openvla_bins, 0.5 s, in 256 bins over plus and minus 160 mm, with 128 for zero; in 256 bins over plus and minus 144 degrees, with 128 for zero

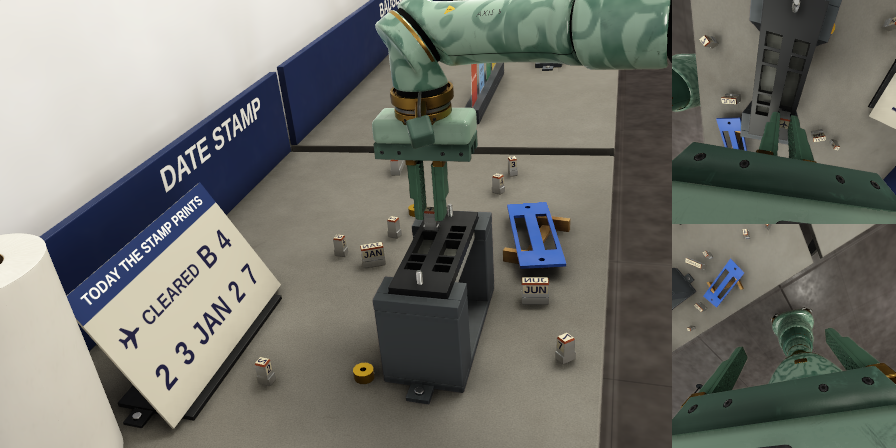R 458 -356 893, 14 87 47, 60 -45 66, 110. L 115 -19 821, 13 87 47, -93 -6 37, 13. Base. Camera 535, -14 -87 -47

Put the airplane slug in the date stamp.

128 128 128 128 128 128 255 129 131 130 128 128 128 17 128 128 128
